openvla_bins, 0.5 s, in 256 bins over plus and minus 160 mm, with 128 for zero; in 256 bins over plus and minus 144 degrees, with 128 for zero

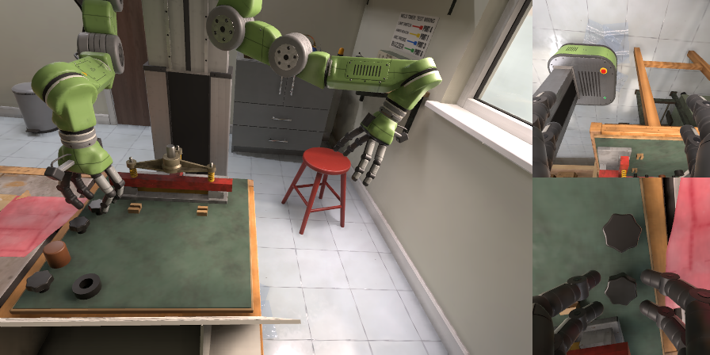R -387 53 633, -12 83 55, -99 -16 2, 40, tips 19 -28 147, 18 28 146, -18 28 147, -18 -28 147. L 230 -39 754, -48 75 45, 11 56 -82, 126, tips 18 74 147, 18 -74 147, -18 -74 147, -18 74 147. Base. Camera 487, 12 -83 -55

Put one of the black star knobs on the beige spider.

127 133 132 128 128 128 78 128 130 129 128 127 128 128 126 128 128 129 128 128 128 128 128 128 128 255 128 128 128 128 128 128 128 128 128 128 128 128 128 128 128
